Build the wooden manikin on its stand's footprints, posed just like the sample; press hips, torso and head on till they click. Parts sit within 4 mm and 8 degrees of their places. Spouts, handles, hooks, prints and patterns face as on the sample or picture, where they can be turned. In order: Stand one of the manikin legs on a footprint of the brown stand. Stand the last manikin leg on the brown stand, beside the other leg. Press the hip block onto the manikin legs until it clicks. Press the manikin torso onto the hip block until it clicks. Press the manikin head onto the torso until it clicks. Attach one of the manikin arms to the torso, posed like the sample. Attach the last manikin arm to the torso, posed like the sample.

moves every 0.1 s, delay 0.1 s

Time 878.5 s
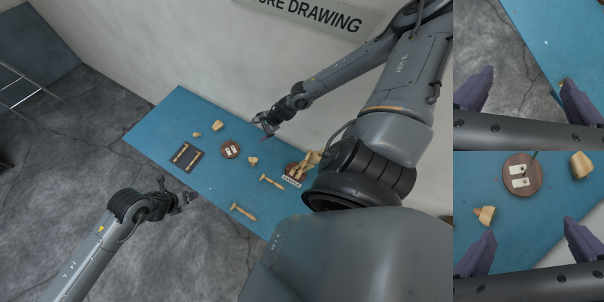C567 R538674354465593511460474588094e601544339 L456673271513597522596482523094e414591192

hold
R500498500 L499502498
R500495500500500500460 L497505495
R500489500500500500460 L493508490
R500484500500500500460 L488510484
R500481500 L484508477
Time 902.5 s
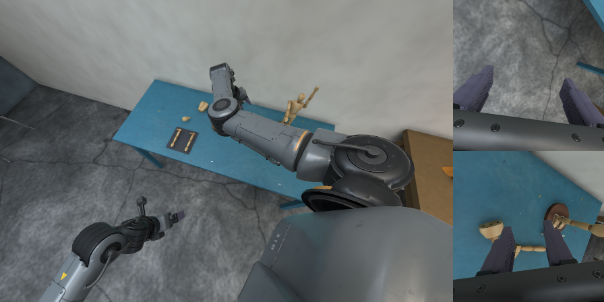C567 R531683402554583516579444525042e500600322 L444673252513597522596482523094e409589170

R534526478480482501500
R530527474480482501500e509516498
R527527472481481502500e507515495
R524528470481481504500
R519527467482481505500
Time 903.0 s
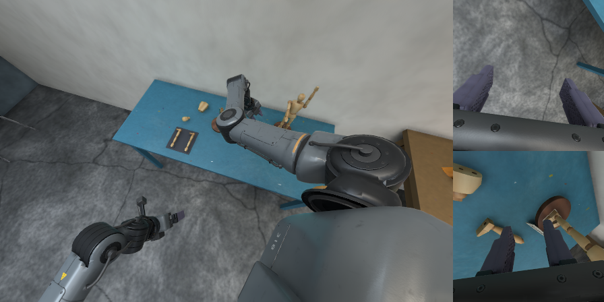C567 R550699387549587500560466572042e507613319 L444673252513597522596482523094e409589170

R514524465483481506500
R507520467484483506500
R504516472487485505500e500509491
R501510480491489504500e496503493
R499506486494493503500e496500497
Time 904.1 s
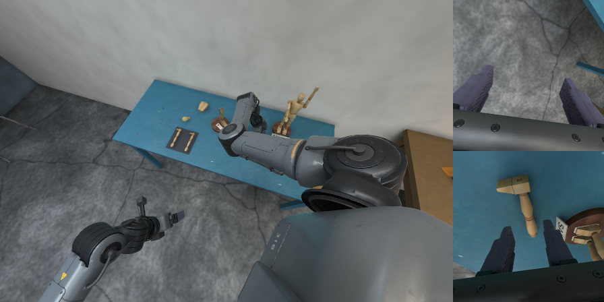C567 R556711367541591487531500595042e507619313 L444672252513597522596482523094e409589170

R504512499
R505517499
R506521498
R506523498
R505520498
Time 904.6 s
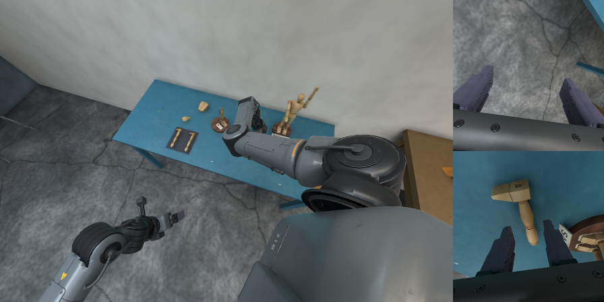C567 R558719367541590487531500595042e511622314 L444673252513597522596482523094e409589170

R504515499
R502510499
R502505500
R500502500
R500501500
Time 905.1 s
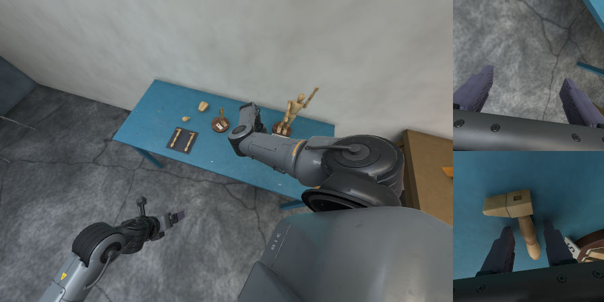C567 R560727366541590487531500595042e516625315 L444673252513597522596482523094e409589170

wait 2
R500500500500500500460
R500500500500500500460
R500500500500500500460
R500499500500500500460
hold
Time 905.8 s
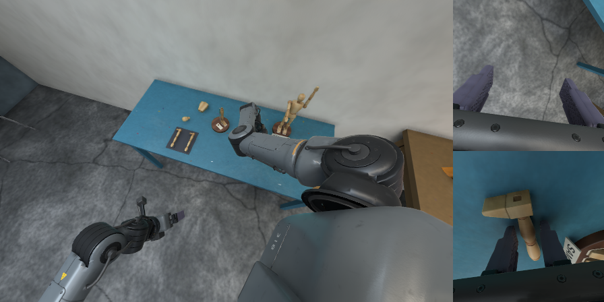C567 R560727366541590487531500595020e516625315 L444673252513597522596482523094e409589170

hold
hold
R500495500
R500489500
R499482501
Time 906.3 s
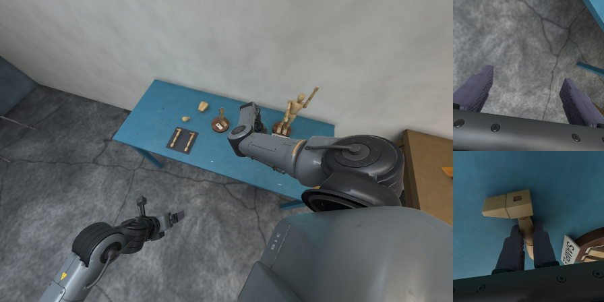C567 R560725366540591487531500595017e515625315 L444673252513597522596482523094e409589170

R500477501
R500480500
R500486500
R500493499
hold
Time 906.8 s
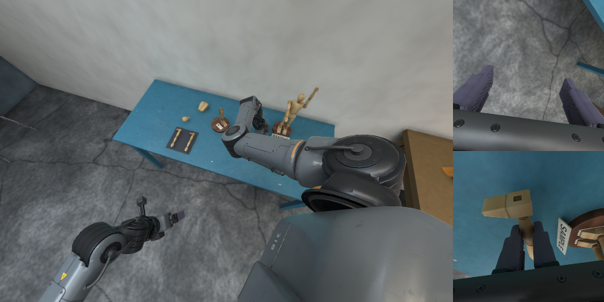C567 R560715366540591487531500595017e510622313 L444673252513597522596482523094e409589170

hold
hold
hold
R501500501
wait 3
R500497506501498499500
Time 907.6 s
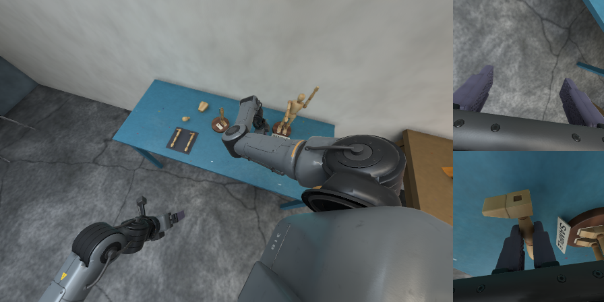C567 R560715366541590487531500595017e510622313 L444673252513597522596482523094e409589170

R499493513502496496500
R498487524503494493500
R497482533504491490500
R495476541506487486500
R493472546507484483500
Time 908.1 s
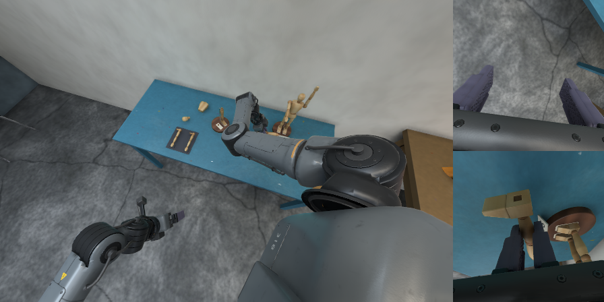C567 R559710376550586495521493597017e510621314 L444673252513597522596482523094e409589170

R491471546508483482500
R491471543508483482500
R489471538509482481500
R487472533509481480500
R484474527509481480500
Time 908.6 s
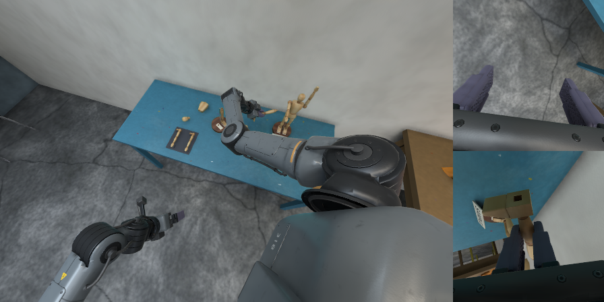C567 R554694400573563527484477596017e510621314 L444673252513597522596482523094e409589170

R484475522509481480500
R483476517508481480500
R481477512509482480500
R479479506509482480500
R479480502509481480500
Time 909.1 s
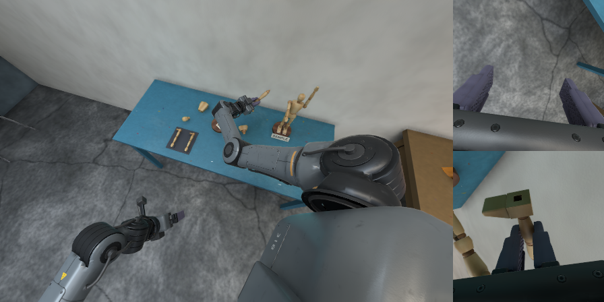C567 R545680412574527562443477579017e511630303 L444673252513597522596482523094e409589170

R478481497509481480500
R477483492508481480500
R475484487508481480500
R474485483509482480500
R475487480509482480500
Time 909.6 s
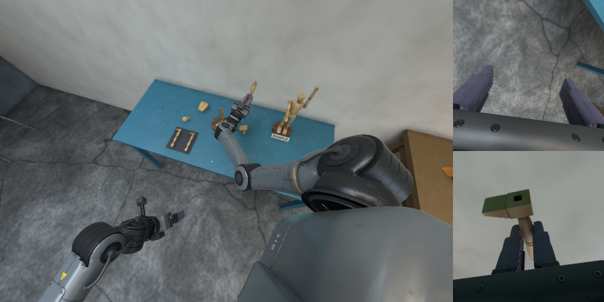C567 R530669408546487588411497546017e527646281 L444672252513597522596482523094e409589170

R474488477509481480500
R474489472509481480500
R474490469509481480500
R474491466509481480500
R476493466509482481500
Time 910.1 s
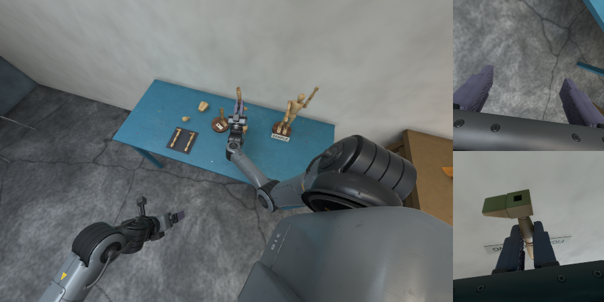C567 R516663395508464593405524518017e546652270 L444672252513597522596482523094e409589170

R486496478506489489500
R496498494
hold
hold
hold
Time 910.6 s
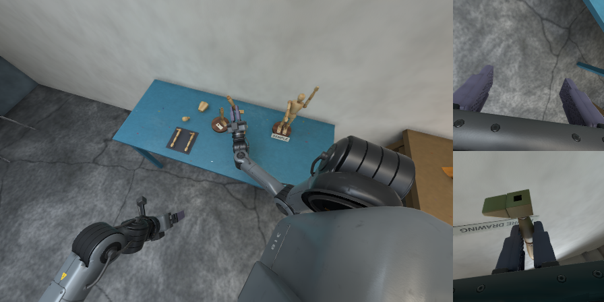C567 R509661385486456589408540504017e560653266 L444672252513597522596482523094e409589170

R501500500500500499500
R494498491502496495500
R483496473505488487500
R477496459508483482500
R476498452509481480500
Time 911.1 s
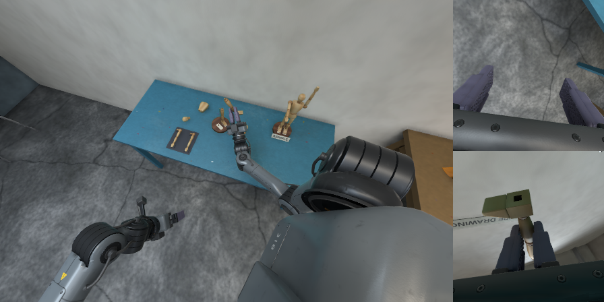C567 R505660377470455584414552496017e573651265 L444672252513597522596482523094e409589170

R475498451509481480500
R475498451509481480500
R477499449509481480500
R479500447509481480500
R480501446509481480500
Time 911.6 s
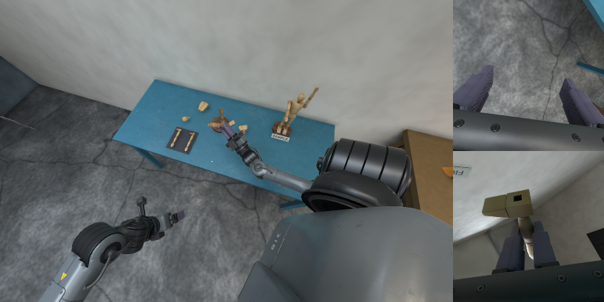C567 R493660352431462562441579483017e596644270 L444672252513597522596482523094e409589170

R481501446509480480500
R483501446508481480500
R484501446508481481500
R486501445508483483500
R488501446507485485500
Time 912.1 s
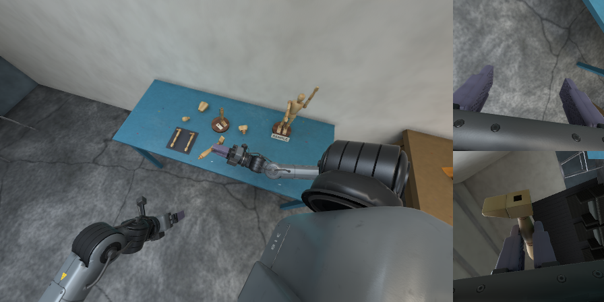C567 R482661319404489524485597483017e616628289 L444673252513597522596482523094e409589170

R490500446505489488500
R492499447503493493500
R494497447502496496500
R496495447501498498500
R499494448
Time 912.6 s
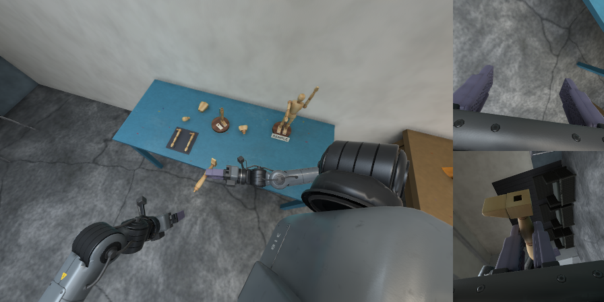C567 R478660289400504509503599490017e617627286 L444673252513597522596482523094e409589170

R503493448
R506491452
R507491459
R507491470
R506494480
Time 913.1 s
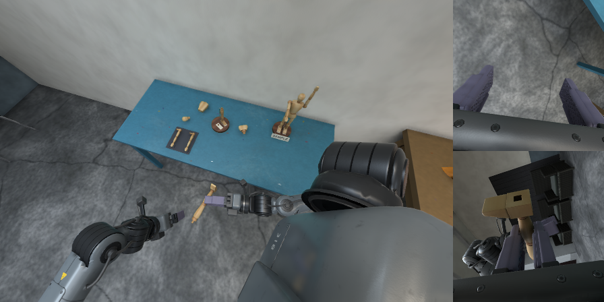C567 R480656263400505509504599490017e620627272 L444673252513597522596482523094e409589170

R504496488
hold
hold
hold
hold
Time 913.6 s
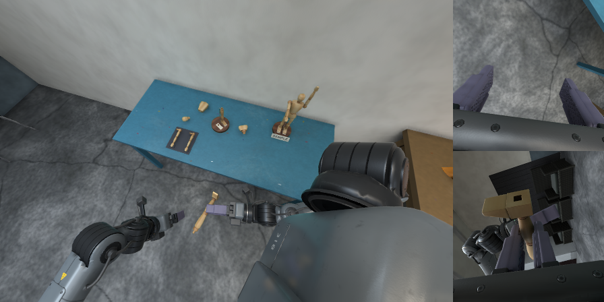C567 R482654259400504509503599490017e621626271 L444673252513597522596482523094e409589170

hold
B501498495
B501495487
B502491478
B503488469
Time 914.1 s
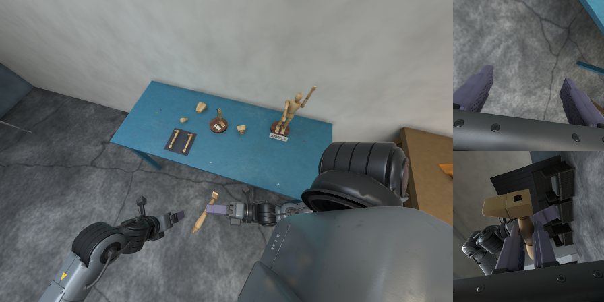C567 R482654259400504509503599490017e621626271 L444672252513597522596482523094e409589170

B505485460
B506482452
B508479445
B510477439
B512475433
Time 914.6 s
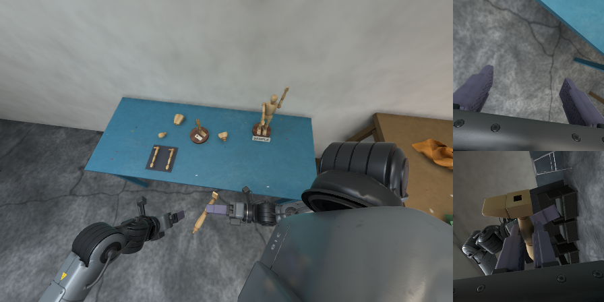C567 R482654259400504509503599490017e619626272 L444673252513597522596482523094e410589166

R500500500 B514473428
B517473426
B519473423
B521473421
B523474421
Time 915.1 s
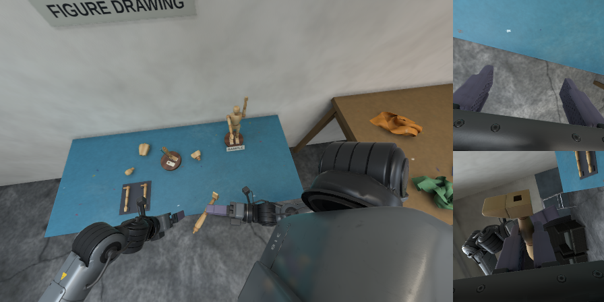C567 R482654259400504508503599490017e621626271 L444673252513597522596482523094e409589170

B523475422
B522475423
B521476426
B520477431
B519479436
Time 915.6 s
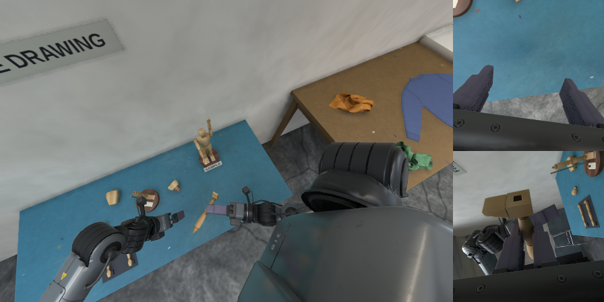C567 R482654259400504508503599490017e620626272 L444673252513597522596482523094e411589165

B518481441
B515484448
B513486456
B511488464
B509491472
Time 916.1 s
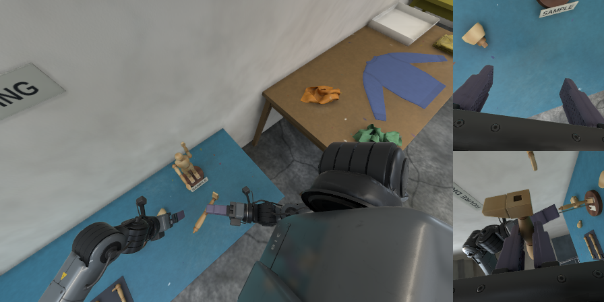C567 R482654259400504508503599490017e621626271 L444673252513597522596482523094e409589170

B506495481
B502498490
hold
hold
hold
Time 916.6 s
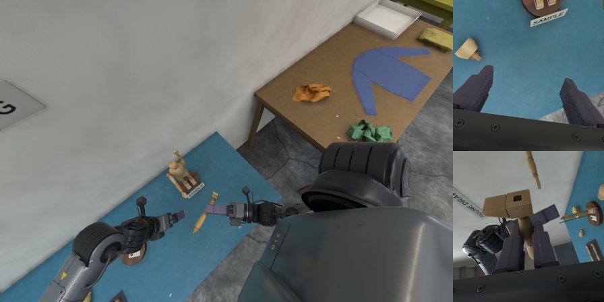C567 R482654259400504509503599490017e621626271 L444673252513597522596482523094e409589170

hold
hold
hold
R498505500 L500500502502499498500
R495511500 L500500504505498495500
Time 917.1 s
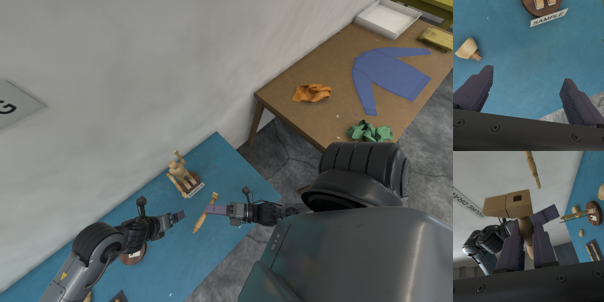C567 R482654259400504509503599490017e621626271 L444672252513596523596481523094e409589170

R491520500499500500500 L500500504509496491500
R489528501498500500500 L501500504512494488460
R488536503496501501500 L503501500515491486460
R489542505494501501500 L505501497517489484460
R493543504491500501500 L507501490517487483500
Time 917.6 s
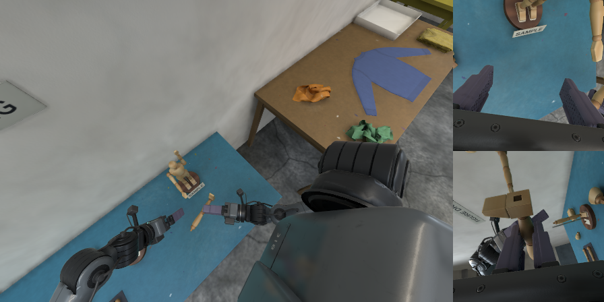C567 R476669260400503509502599485017e614632269 L445673254528585545586457527088e411594154

R497542504489500501500 L509502486517485483462
R502536502488501501500 L512504482515483484500
R505527500489501502500 L514504480514482485500
R506518498491500501500 L516505479513480485500
R505510498493500501500 L518507480511479486500
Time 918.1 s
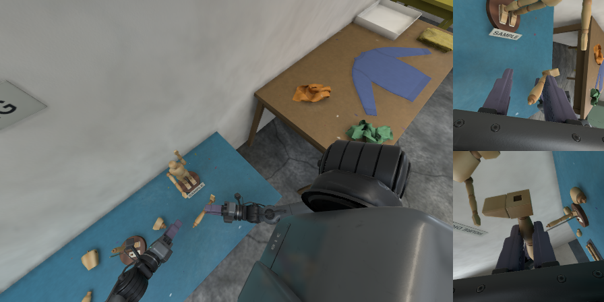C567 R476689261400502509499593464017e606638265 L452675244529555578555423534043e426601123

R503504499 L520507484510478487500
L522507488508477488500
L524509493507476489500e521523493
L526509499506475490500
L525508505504478491500
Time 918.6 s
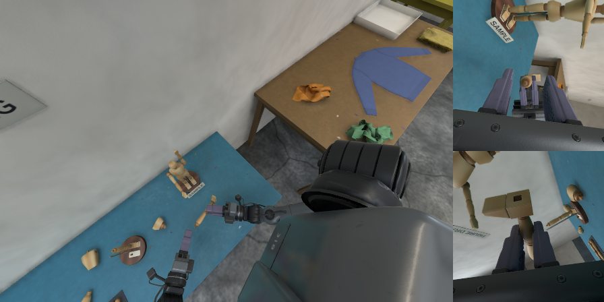C567 R477690260400502509498592461017e606638264 L464679238501539592519410538043e439611115

L522507507502481493500
R500500500 L515505507501486496500
L510503506501491497500
L504501504500495499500
L501501501
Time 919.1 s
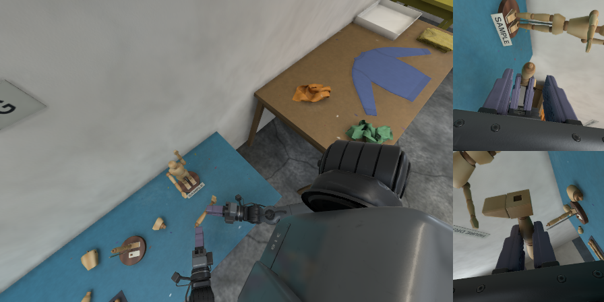C567 R477690260400502509498592461017e606638264 L472682241484537591502408538043e448623118

L500500500500500500500
hold
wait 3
R499499499
hold
hold
